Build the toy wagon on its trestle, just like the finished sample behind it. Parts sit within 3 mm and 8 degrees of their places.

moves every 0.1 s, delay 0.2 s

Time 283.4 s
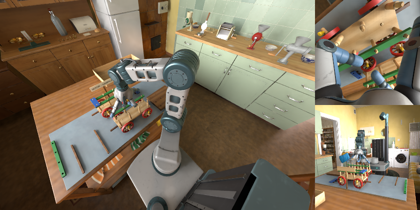C551 R443631360488598514414483547030t500475628i624500639m500524627r376500638e514546325

R448496462500480496500
R448499461500480496500
R448502461500480496500
R449504462500480496500
R448505462500480497500e450511491
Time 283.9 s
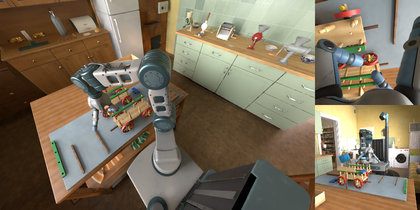C551 R416628341492599511401490514030t500475628i624500639m500524627r376500638e491547325

R449506462499480497500e450514490
R449508462499480498500e449515487
R449510463499479498500e449516485
R449512463500479498500
R450514463499480498500
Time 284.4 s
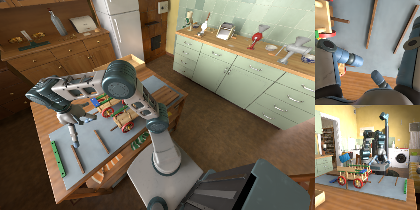C551 R389632321495600507403497477030t500475628i624500639m500524627r376500638e463554319

R450518463499480498500
R451521464499480499500
R453526466499480499500
R456531468499480499500
R461540472498479499500
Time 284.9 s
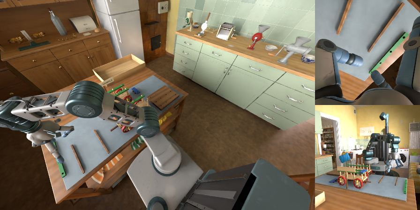C551 R363642302498600504418501443030t500475628i624500639m500524627r376500638e435567308

R468546477498480499500
R477544485498483500500
R484536490499487500500
R492521496499492501500
R497508499
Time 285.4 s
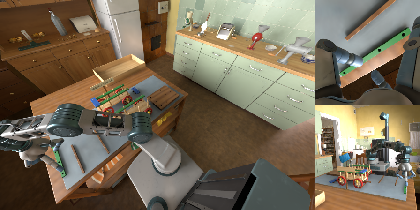C551 R348663290501600501441501419030t500475628i624500639m500524627r376500638e418583300

hold
hold
hold
R501511500500501500500e501508502
R501522500e498511501
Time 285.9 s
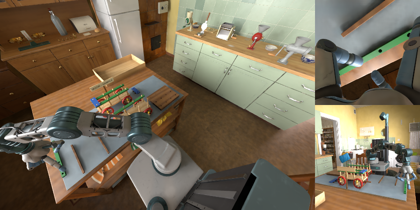C551 R347665290500600500443500418030t500475628i624500639m500524627r376500638e417584300

R501525500e497510500
R501520500e500507501
R505511504
R508504508i501500499
R510501510i501500499
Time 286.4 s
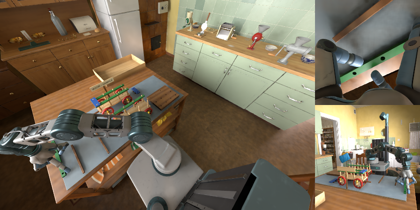C551 R348675291500600500443500418030t500475628i625500637m500524627r376500638e416589301

R510501510
R507501508
hold
Ri499500501
R501501500
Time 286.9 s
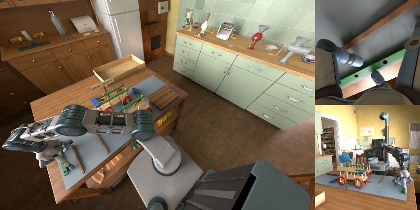C551 R352675294500600500443500418030t500475628i626500636m500524627r375500637e419586304

Ri498500501
R499502499500501500500i498500502
R496503497500502500500i496500503r502500501
R495505496500502500500
R495507496i495500504
R497508497500501500500i496500504
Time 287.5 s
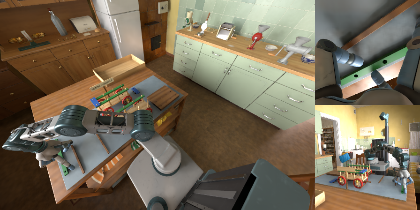C551 R351675293500600500441500419030t500475628i627500635m500524627r375500637e418587303

Rt500505499m500495500r502500502
R498508498i497500503r501500502
Rt500505500m500495500
R499507498t500505500m500495500
Rt500505500m500495500
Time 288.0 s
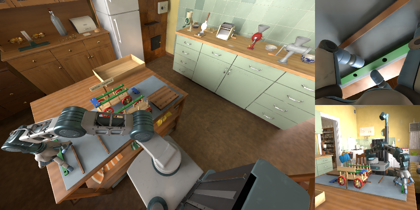C551 R350676293500600500441500419022t500479627i629500633m500520627r372500634e417588303

Rt500505500m500495500
Rt500500499m500499500
Rt500501498i494500506m500498497r505500505
Ri492500508m500497496r507500507
Rm500497497
Rt500502499i494500506
Ri493500507m500498500r507500507
